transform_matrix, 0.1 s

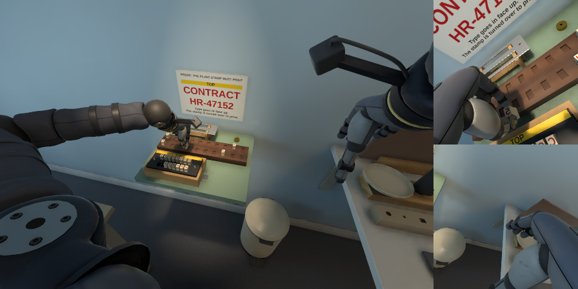R 424 -38 1128, 0 0 -100, 100 0 0, 96, tips 15 -12 123, 21 106 124, 4 106 125, -13 107 122, -28 104 102. L 480 402 897, 0 0 -100, -95 -31 0, 3, tips 15 -33 125, 16 -59 126, 7 -44 67, -9 -41 60, -21 -40 54. Camera 121 43 1352, 62 38 -69, 52 -85 0
right matrix: 0.000 1.000 -0.002 0.424 1.000 0.000 0.000 -0.038 0.000 -0.002 -1.000 1.128; gripper: 0.096; thumb: 0.015 -0.012 0.123; index: 0.021 0.106 0.124; middle: 0.004 0.106 0.125; ring: -0.013 0.107 0.122; little: -0.028 0.104 0.102
left matrix: 0.308 -0.951 -0.004 0.480 -0.951 -0.308 -0.003 0.402 0.002 0.004 -1.000 0.897; gripper: 0.003; thumb: 0.015 -0.033 0.125; index: 0.016 -0.059 0.126; middle: 0.007 -0.044 0.067; ring: -0.009 -0.041 0.060; little: -0.021 -0.040 0.054

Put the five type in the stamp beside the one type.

right matrix: 0.001 1.000 0.000 0.424 1.000 -0.001 0.000 -0.038 0.000 0.000 -1.000 1.128
left matrix: 0.316 -0.949 -0.004 0.428 -0.949 -0.316 -0.005 0.417 0.004 0.006 -1.000 0.899; gripper: 0.000; thumb: 0.016 -0.040 0.122; index: 0.017 -0.053 0.123; middle: 0.007 -0.043 0.067; ring: -0.010 -0.041 0.060
